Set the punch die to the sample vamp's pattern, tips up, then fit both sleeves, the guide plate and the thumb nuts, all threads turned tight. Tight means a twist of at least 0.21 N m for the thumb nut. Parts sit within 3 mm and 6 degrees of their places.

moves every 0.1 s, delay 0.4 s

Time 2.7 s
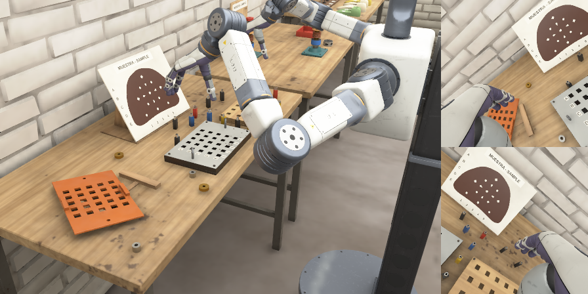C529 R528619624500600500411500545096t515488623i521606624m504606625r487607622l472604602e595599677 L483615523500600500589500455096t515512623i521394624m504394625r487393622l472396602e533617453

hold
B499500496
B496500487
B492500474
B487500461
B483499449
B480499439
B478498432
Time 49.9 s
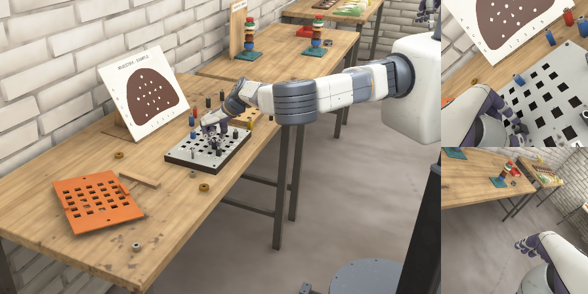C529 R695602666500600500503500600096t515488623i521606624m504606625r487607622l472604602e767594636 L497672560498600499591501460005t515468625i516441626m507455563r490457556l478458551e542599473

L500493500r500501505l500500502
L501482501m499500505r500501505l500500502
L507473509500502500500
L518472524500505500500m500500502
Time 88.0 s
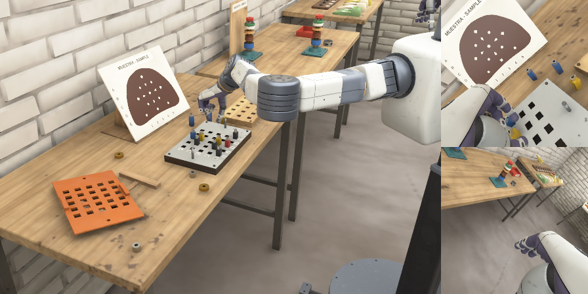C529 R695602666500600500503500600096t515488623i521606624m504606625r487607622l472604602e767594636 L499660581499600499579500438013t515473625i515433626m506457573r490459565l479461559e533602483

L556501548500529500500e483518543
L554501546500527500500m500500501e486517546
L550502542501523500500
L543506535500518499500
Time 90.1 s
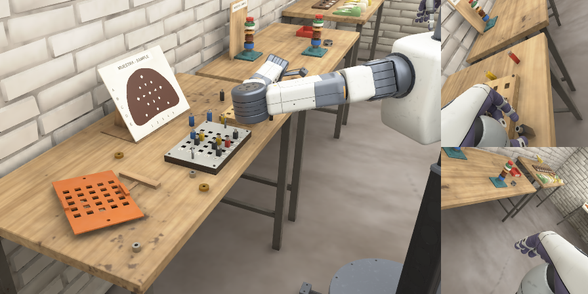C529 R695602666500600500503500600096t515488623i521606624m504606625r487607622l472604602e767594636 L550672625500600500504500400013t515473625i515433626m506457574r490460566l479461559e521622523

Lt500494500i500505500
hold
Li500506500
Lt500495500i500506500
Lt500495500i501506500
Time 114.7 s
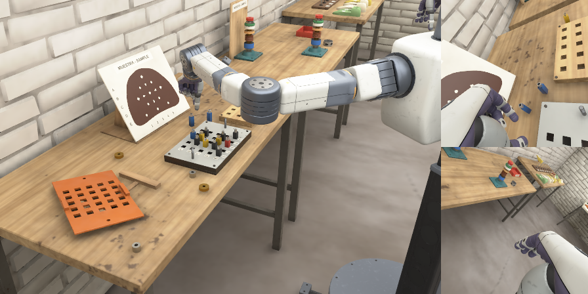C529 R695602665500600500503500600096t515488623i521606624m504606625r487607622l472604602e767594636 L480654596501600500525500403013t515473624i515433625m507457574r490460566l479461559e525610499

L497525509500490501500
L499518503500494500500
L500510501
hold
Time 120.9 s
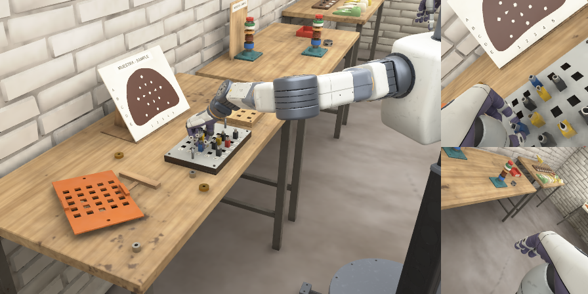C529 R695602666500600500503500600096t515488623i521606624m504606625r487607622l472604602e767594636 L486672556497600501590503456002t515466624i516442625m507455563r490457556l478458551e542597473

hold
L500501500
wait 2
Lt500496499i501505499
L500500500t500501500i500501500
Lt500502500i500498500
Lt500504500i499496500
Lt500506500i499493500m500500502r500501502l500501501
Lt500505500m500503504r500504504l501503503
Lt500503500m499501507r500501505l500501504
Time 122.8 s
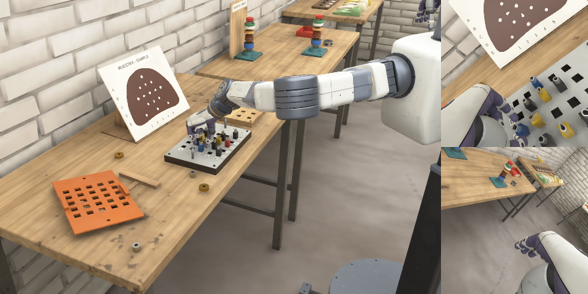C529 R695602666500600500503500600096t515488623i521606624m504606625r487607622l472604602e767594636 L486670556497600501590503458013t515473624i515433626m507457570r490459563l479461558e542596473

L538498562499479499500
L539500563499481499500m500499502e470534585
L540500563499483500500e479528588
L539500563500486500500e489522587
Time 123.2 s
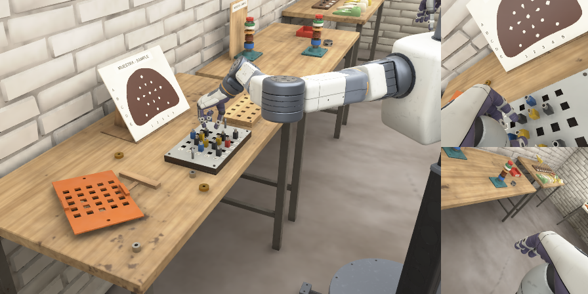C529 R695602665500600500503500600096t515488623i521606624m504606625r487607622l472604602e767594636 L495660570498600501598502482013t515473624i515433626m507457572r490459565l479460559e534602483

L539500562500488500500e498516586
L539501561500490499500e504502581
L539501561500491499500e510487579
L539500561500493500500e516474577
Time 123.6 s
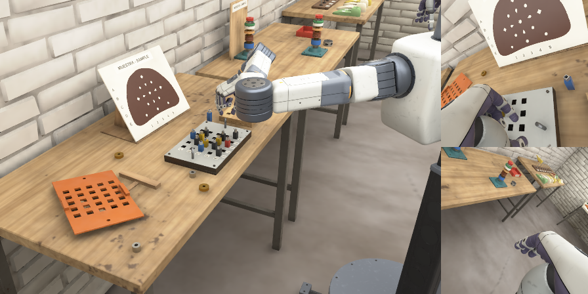C529 R695602665500600500503500600096t515488623i521606624m504606625r487607622l472604602e767594636 L510660594499600500600501508013t515473624i515433626m507457574r490460566l479460559e522615514

L540500562500494500500e522469574
Re501501500 L539499562500496500500e529466570
L539499562500497499500e537464567
L539500561500498499500e544464563
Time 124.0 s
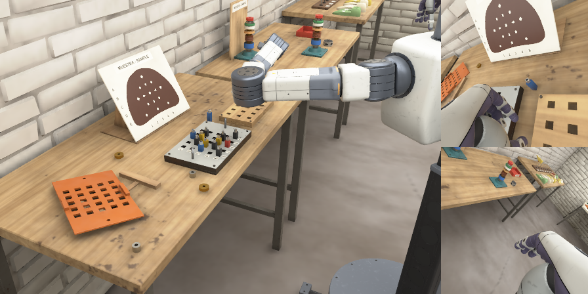C529 R695602666500600500503500600096t515488623i521606624m504606625r487607622l472604602e767594636 L524660618500600500598500522013t515473624i515433626m507457574r490460566l479460559e522617545

L538500560501498500500e550472559
L536500557e551489553
L533502552e549502545
L528506544e545510537
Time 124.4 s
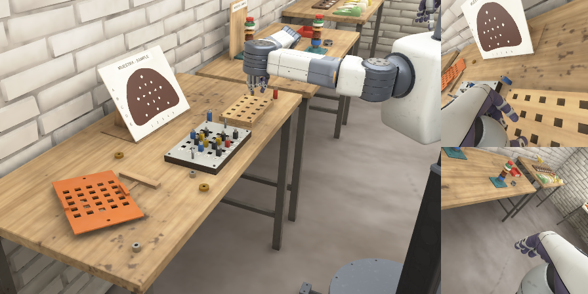C529 R695602666500600500503500600096t515488623i521606624m504606625r487607622l472604602e767594636 L539660642500600499596500529013t515473624i515433626m507457574r490460566l479460559e533604573

L523510537e541513530
L516514526e531514521
L510517516e521513514
L504515508
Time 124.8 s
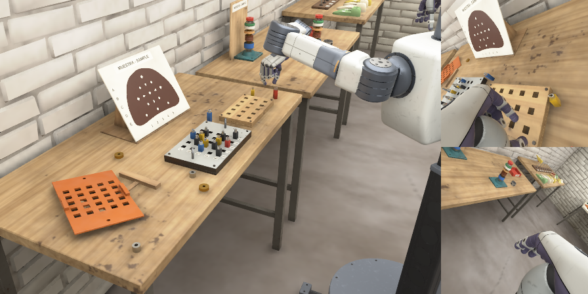C529 R695603666500600500503500600096t515488623i521606624m504606625r487607622l472604602e767594636 L553660664500600500595500531013t515473624i515433626m507457574r490460566l479460559e552598594

hold
hold
hold
hold
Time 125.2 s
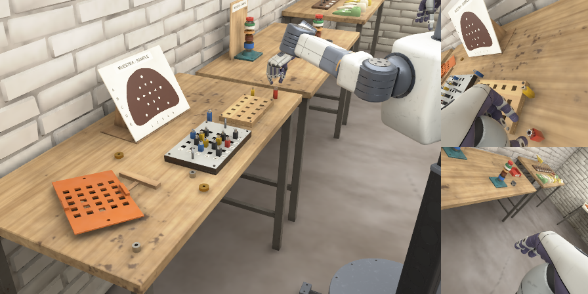C529 R695602666500600500503500600096t515488623i521606624m504606625r487607622l472604602e767594636 L560665675500600500595500530013t515473624i515433626m507457574r490460566l479460559e565603604

hold
hold
hold
hold
L500507499500498500500
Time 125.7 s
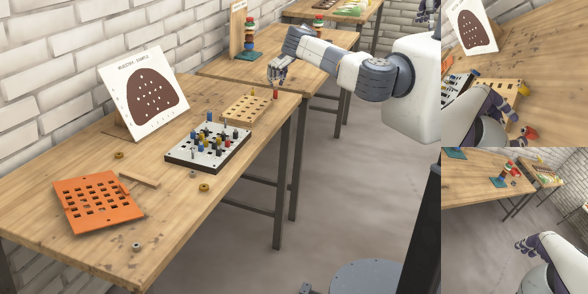C529 R695602666500600500503500600096t515488623i521606624m504606625r487607622l472604602e767594636 L561667676500600500595500530013t515473624i515433626m507457574r490460566l479460559e566604604

L500513499
L500518499499498500500
L500516500
L500512500
L500506500
L500503500
hold
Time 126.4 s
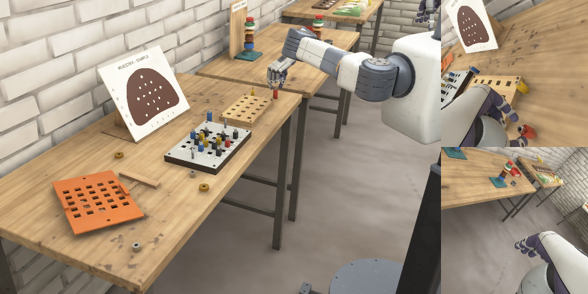C529 R695602666500600500503500600096t515488623i521606624m504606625r487607622l472604602e767594636 L560671676500600500595500532013t515473624i515433626m507457574r490460566l479460559e566606605

hold
hold
Lt500496501i501506500
hold
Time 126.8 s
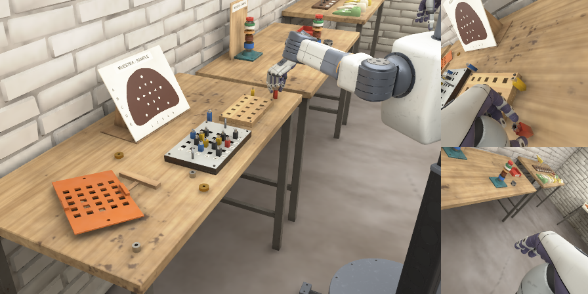C529 R695602666500600500503500600096t515488623i521606624m504606625r487607622l472604602e767594636 L561674676500600499595500533013t515473624i515433626m507457574r490460566l479460559e567609605

Lt500496500i501507500
Lt500494500i500506500
Lt500494500i500506500
Lt500495500i501507500
Lt500497498i501506498
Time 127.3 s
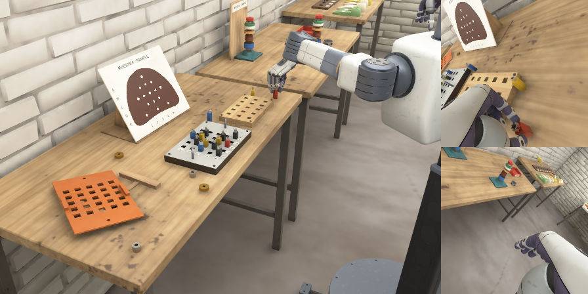C529 R695602666500600500503500600096t515488623i521606624m504606625r487607622l472604602e767594636 L561674676500600499595500533007t515470625i516438626m507457574r490460566l479460559e567609605

Lt501493497i502510496m500500498r500500498l500500498
Lt501490496i502510495m500500497r500500497
Lt501487497i501510497l501500497
L500492500t501488497i501510497m500500497r500500497
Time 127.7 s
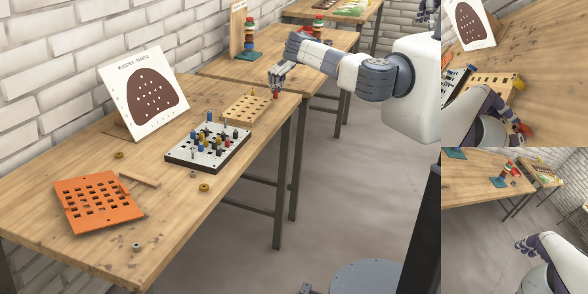C529 R695602666500600500503500600096t515488623i521606624m504606625r487607622l472604602e767594636 L561674676500600499595500533003t515467625i516441627m507457574r490460566l479460559e567609605

L499479499m500500497r500500497l501500498
L495464492
L488454481i502512496m500500497r500500497l500500498e473469483
L478457466e459466471
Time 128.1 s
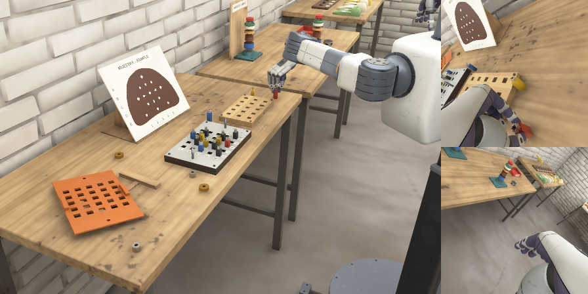C529 R695602666500600500503500600096t515488623i521606624m504606625r487607622l472604602e767594636 L561674676500600499595500533002t515467624i516442626m507456571r490460563l479460557e567609605

L468468452500499500500m500500497r500499497l500500498e451466460
L462483442e448471451
L459493437500498499500m500500497r500499498l500499498e451475446
L459499436499497499500e457479444
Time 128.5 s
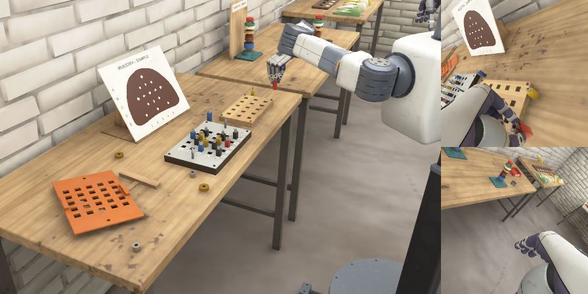C529 R695603666500600500503500600096t515488623i521606624m504606625r487607622l472604602e767594636 L558660672500600500595500533002t515466624i516442626m507456568r490460560l479460555e562602602

L459500436499495500500e462486443
L460500436499494500500t502490497m500499498r499499499l500499499e466493441
L459500436500493500500e469500439
L459500436500491500500e473503437
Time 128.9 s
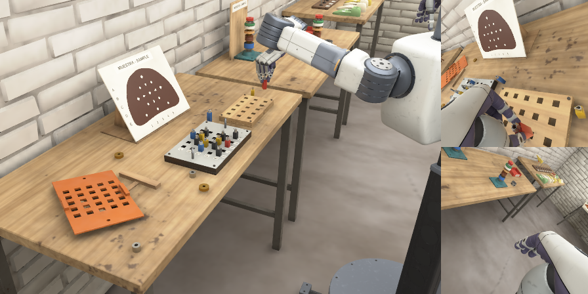C529 R695603666500600500503500600096t515488623i521606624m504606625r487607622l472604602e767594636 L544654650500600500594500534002t515466624i516442626m507456565r491459558l479460552e543590584

L459500437499489500500r500498499e478506438
L459500437499487500500e483509440
L459500437499484500500e488510442
L460500438500482500500
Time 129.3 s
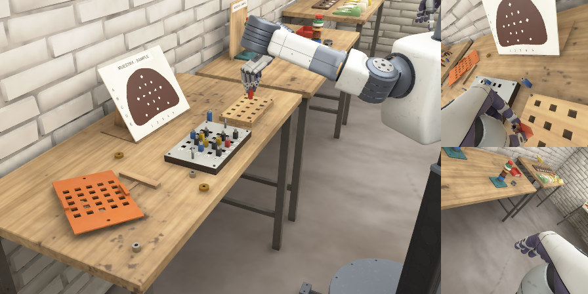C529 R695603666500600500503500600096t515488623i521606624m504606625r487607622l472604602e767594636 L528654625500600500591500542003t515467625i516443626m507455563r490458556l478459551e529586561

L461501438500480500500
L463503441500478500500
L466507446499478500500
L471513455499479500500
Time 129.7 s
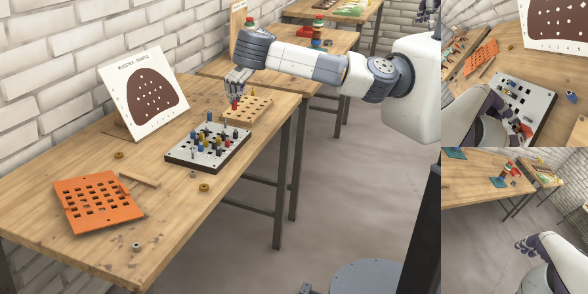C529 R695603666500600500503500600096t515488623i521606624m504606625r487607622l472604602e767594636 L512654600500600500582500558003t515467625i516443626m507455563r490457556l478459551e522590537

L478520466499481500500
L485524479499484501500
L493523489500489501500
L498517497500494501500
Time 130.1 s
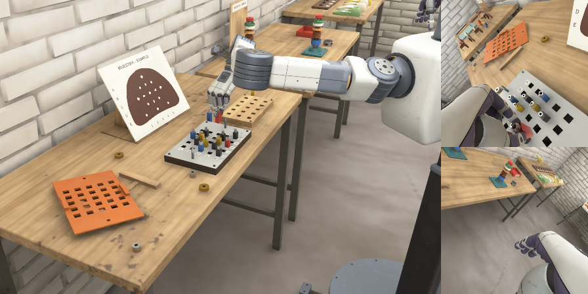C529 R695602665500600500503500600096t515488623i521606624m504606625r487607622l472604602e767594636 L499656578501600500562499578003t515467625i516443626m507455563r490457556l478459551e521596518

L500509499500497500500
hold
L500500500
hold
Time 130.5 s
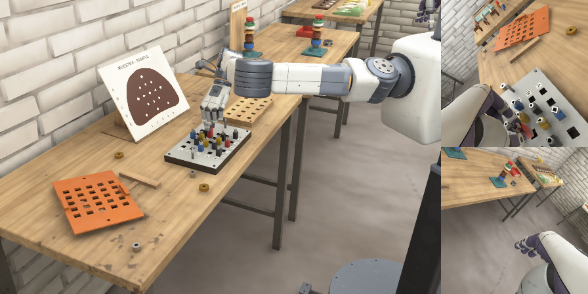C529 R695602666500600500503500600096t515488623i521606624m504606625r487607622l472604602e767594636 L493664570500600500546500589003t515467625i516443626m507455563r490457556l478459551e522600514

hold
L501500500499499502500
L502500499499499503500
L501501499
L500503499
L500504500
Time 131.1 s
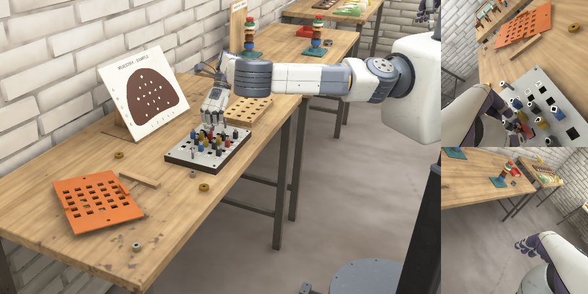C529 R695602666500600500503500600096t515488623i521606624m504606625r487607622l472604602e767594636 L493666570500600500544500590003t515467625i516443626m507455563r490457556l478459551e521601514

L500505500
L500505500
L500506500
L500507500
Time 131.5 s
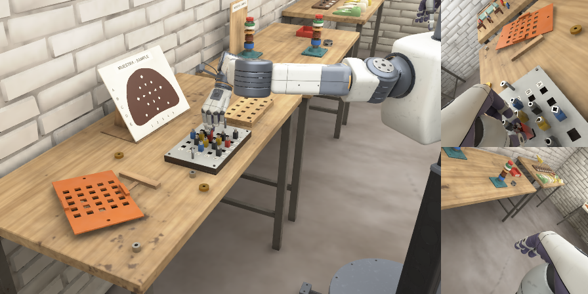C529 R695602666500600500503500600096t515488623i521606624m504606625r487607622l472604602e767594636 L494667570497600499544502590003t515467625i516443626m507455563r490457556l478459551e521601515

L500508500t500490497
L500509500
L500508500
L500505500
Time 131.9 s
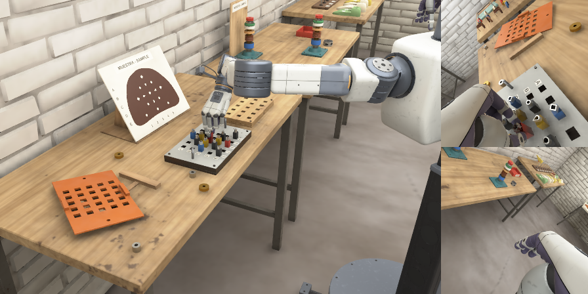C529 R695602666500600500503500600096t515488623i521606624m504606625r487607622l472604602e767594636 L494669570497600499544502590003t515467625i516443626m507455563r490457556l478459551e521601515

hold
hold
hold
L500501500t500492498i501508497
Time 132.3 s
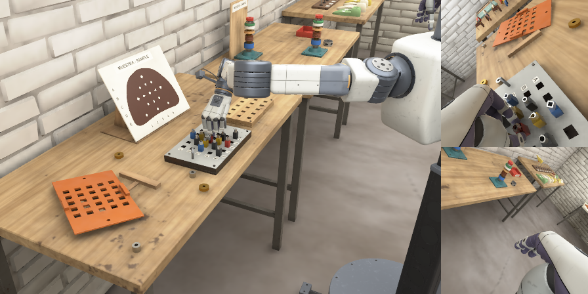C529 R695602666500600500503500600096t515488623i521606624m504606625r487607622l472604602e767594636 L494672570497600499544502590003t515467625i516443626m507455563r490457556l478459551e521602516

Lt500497499i500503499
L500500500t500501500i500499500
Lt500503500i500497500
Lt500505500i499495500
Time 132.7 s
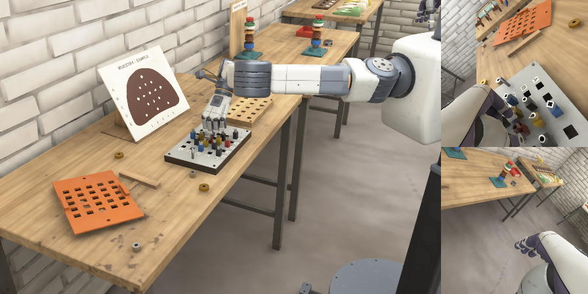C529 R695602666500600500503500600096t515488623i521606624m504606625r487607622l472604602e767594636 L494672570497600499544502590003t515467625i516443626m507455563r490457556l478459551e521602516

Lt500507499i499491499m500501505r500502504l500501502
Lt500504500i499490500m500501504r500501503l500502505
Lt501500500i499490500m500501508r500502507l500501504
Lt500498500i499490500m499500504r500500504
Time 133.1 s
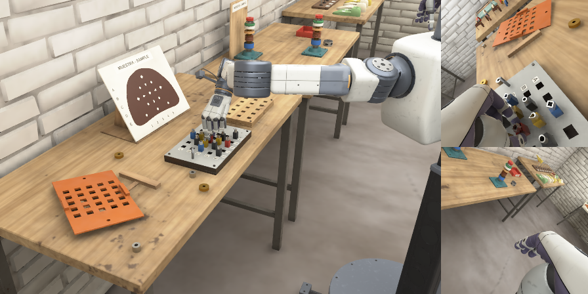C529 R695603666500600500503500600096t515488623i521606624m504606625r487607622l472604602e767594636 L494672570497600499544502590006t515469625i516441626m507455563r490457556l478459551e521602516

Li498490501m499499504r500500504l501500502
Li499489501m500500502r500500502
L498498497t500501500i498486502m500500502r500500502l500500502
L498487496i498485502m500500502l500500502
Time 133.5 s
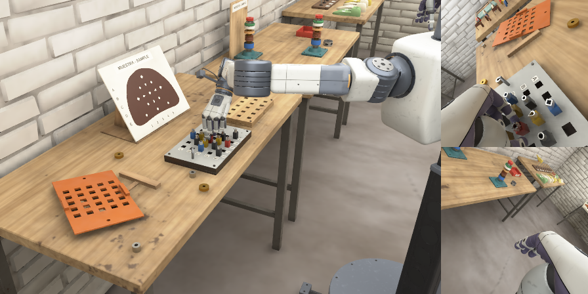C529 R695603666500600500503500600096t515488623i521606624m504606625r487607622l472604602e767594636 L494672571497600499544502590010t515473624i516439624m507457569r490459561l478460555e521602516

L499474499500501500500i498485502m500500502r500500502
L504463510500507500500m500500502r500501501e501489501
L511460526500515500500i500500501r500501501l500500501e500484510
L519469545500526500500i501507500e499483522
L523484556500533500500i501509500e499485530
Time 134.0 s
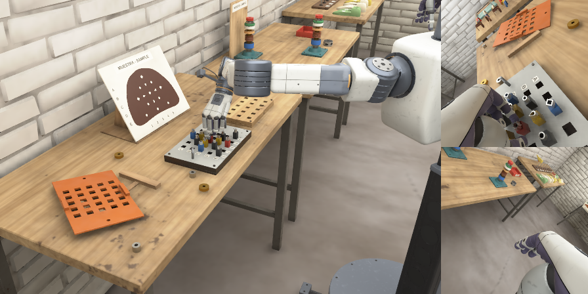C529 R695603666500600500503500600096t515488623i521606624m504606625r487607622l472604602e767594636 L494670570497600499544502590013t515473624i515433625m506456572r490459564l478460558e521602516

L524496558499538500500i501508499l501501501e500487531
L522499554500539500500e501490526
L521499550500539499500e501493520
L520499548500539499500e501494516
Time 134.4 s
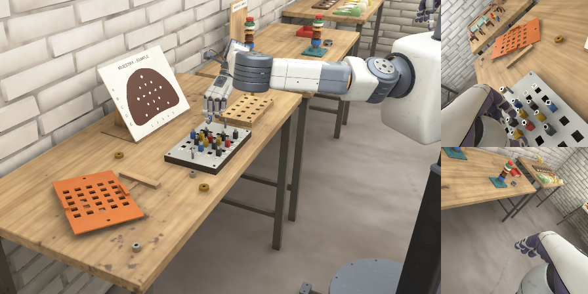C529 R695602665500600500503500600096t515488623i521606624m504606625r487607622l472604602e767594636 L497656579497600500559502581017t515473624i514425626m506456574r490459566l478460559e521597518

L519500546500539499500e501495512
L518500546501540500500e501497510
L518500544501539500500e501498509
L518500543501539499500e501498508
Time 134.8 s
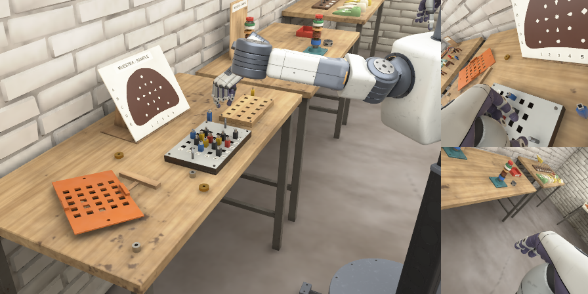C529 R695602666500600500503500600096t515488623i521606624m504606625r487607622l472604602e767594637 L506655600498600500591502541014t515473624i515433625m506456574r490460566l479461560e521593529

L517500543500539499500e501499509
L517500544500539500500e501500511
L517500545500540500500e502500514
L518500545500539499500e502500515
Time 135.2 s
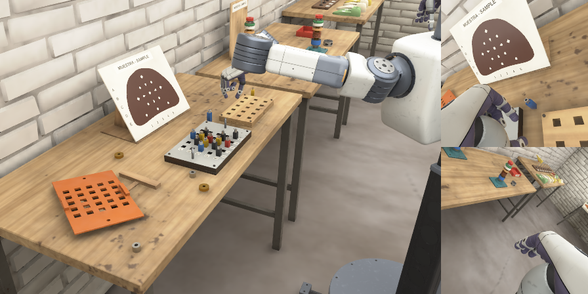C529 R695602666500600500503500600096t515488623i521606624m504606625r487607622l472604602e767594636 L513655618498600501599502490014t515473624i515433625m506456574r490460566l479461560e522591535

L518500545501539499500e503502520
L519500547501539500500e504503524
L519501550501539500500e507504532
L520501553500538500500
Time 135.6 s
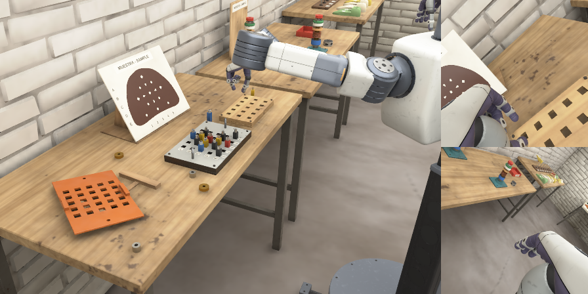C529 R695602666500600500503500600096t515488623i521606624m504606625r487607622l472604602e767594636 L520655635499600500581501441014t515473624i515433625m506456574r490460566l479461560e522590540

L520506552500535499500
L519510549501532499500
L515518540501526500500
L511522529501519500500
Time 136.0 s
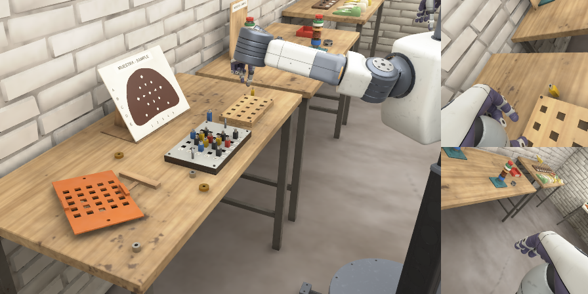C529 R695602665500600500503500600096t515488623i521606624m504606625r487607622l472604602e767594636 L528655653500600500541500409014t515473624i515433625m506456574r490460566l479461560e524591550

L506523516500513500500
L503520508500508500500
L500513502
L500505500501501500500
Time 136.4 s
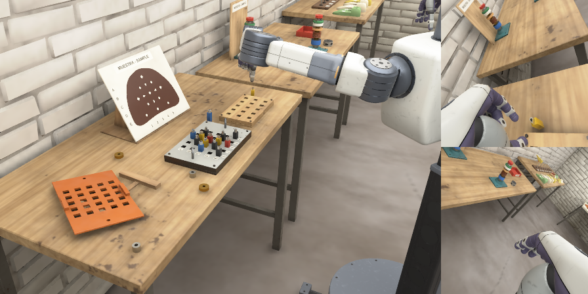C529 R695603666500600500503500600096t515488623i521606624m504606625r487607622l472604602e767594637 L535659672500600500499500400014t515473624i515433625m506456574r490460566l479461560e529598566

hold
hold
L500501500
L500507500
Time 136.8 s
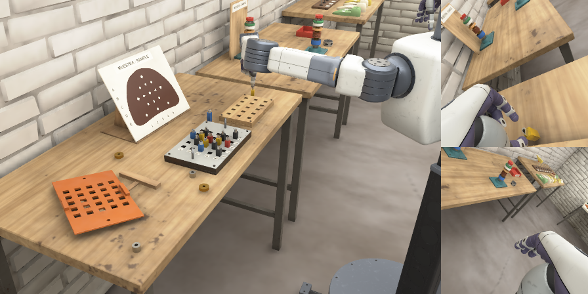C529 R695602666500600500503500600096t515488623i521606624m504606625r487607622l472604602e767594637 L537666676500600499486499401014t515473624i515433625m506456574r490460566l479461560e532605572

L499514500499500500500e502503504
L499517500
L500515500
L501512500
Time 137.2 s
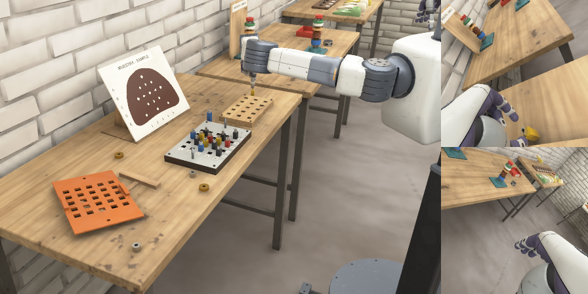C529 R695602666500600500503500600096t515488623i521606624m504606625r487607622l472604602e767594637 L537667676500600500485500401014t515473624i515433625m506456574r490460566l479461560e531605572

L500507500
hold
hold
L500500500
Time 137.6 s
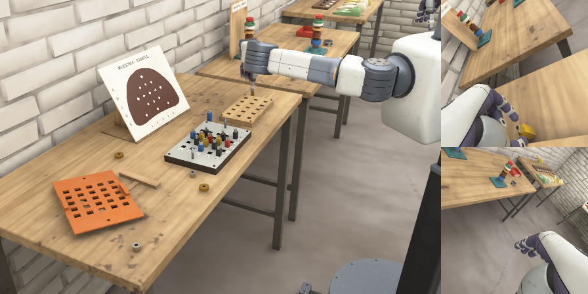C529 R695602666500600500503500600096t515488623i521606624m504606625r487607622l472604602e767594636 L537672676500600499485499401014t515473624i515433625m506456574r490460566l479461560e532607573

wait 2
Lt500496500i500504500
hold
Lt500496500i500504500
Lt500496500i500505500
Lt500496500i500505500
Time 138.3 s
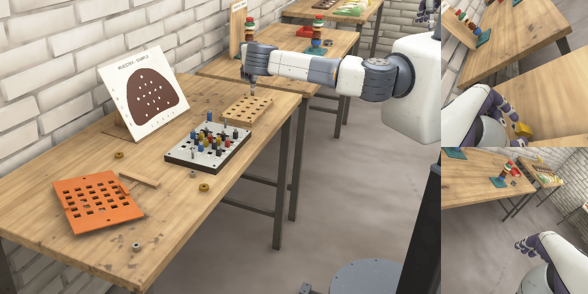C529 R695602666500600500503500600096t515488623i521606624m504606625r487607622l472604602e767594636 L537674676500600499485499401014t515473624i515433625m506456574r490460566l479461560e532608573

Lt500496500i501505500
Lt500496500i501505500
Lt500498499i500503499
Lt501494498i501507498m500500498r500500498l500500498
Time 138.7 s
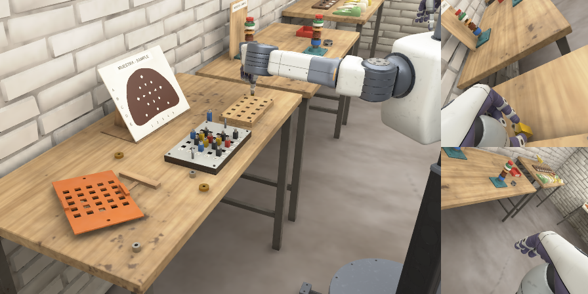C529 R695602666500600500503500600096t515488623i521606624m504606625r487607622l472604602e767594636 L537674676500600499485499401006t515468624i515438625m506456574r490460566l479461560e532608573

Lt501491497i501509497m500500497r500500497
L500493500l501500497
L500481500t501490497m500500497r500500497l501499497
L497465494501501500500i502509497m500500497r500500497
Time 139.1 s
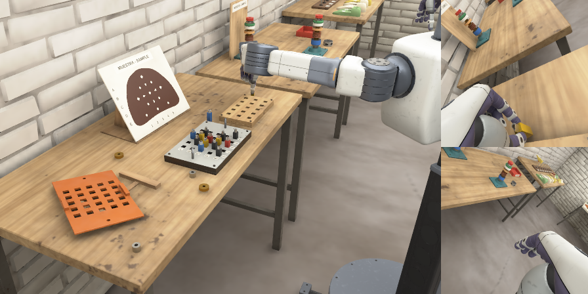C529 R695602666500600500503500600096t515488623i521606624m504606625r487607622l472604602e767594636 L537674676500600499485499401003t515467625i516441626m506456574r490460566l479461560e532608573

L493454483500502500500m500500497l500500497
L487456466500503500500m500500497r500500497l500500498e484477466
L480467450500505500500
L474483438500506499500i501509497m500500497r500499497l500499498
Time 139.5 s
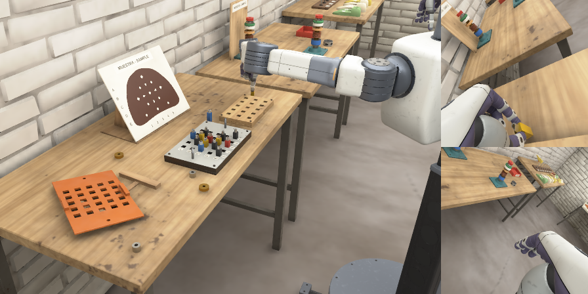C529 R695603666500600500503500600096t515488623i521606624m504606625r487607622l472604602e767594636 L536670676500600500485500401002t515466624i516442626m506456571r490460562l479461556e532607572

L472493433500506499500
L472499431499506499500m500500497l500499498
L472500431499507500500m500500497r499499498e491505436
L472501432499507500500
